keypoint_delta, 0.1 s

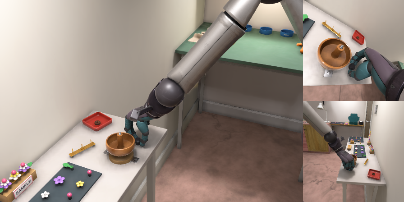R -43 624 817, 0 100 0, -71 0 70, 22, tips 15 27 124, 23 64 125, 6 65 125, -10 40 66, -21 39 59. Camera 640, 0 51 86, 100 0 0

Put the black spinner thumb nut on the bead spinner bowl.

R500500500495500505505500495t500504500i500495500m500496500r500500500l501500500
